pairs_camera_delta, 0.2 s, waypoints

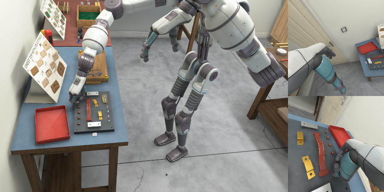R -403 38 1585, -10 76 64, -48 52 -70, 1, tips 24 41 133, 27 71 136, 9 54 93. L 62 -169 979, -10 76 64, 86 -26 44, 119, tips 21 14 152, 30 -130 154, 6 -130 154. Base. Camera 1906, 10 -76 -64

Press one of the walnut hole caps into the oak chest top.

R: position x=+0 y=-1 z=-1 grip=-1 thumb thumb_x=+1 thumb_y=+6 thumb_z=-3 index index_x=+1 index_y=-5 index_z=-2 middle middle_x=+0 middle_y=+0 middle_z=-4 | L: position x=+0 y=+0 z=+0 | base forward=+0 left=+0 turn_left=+0.0
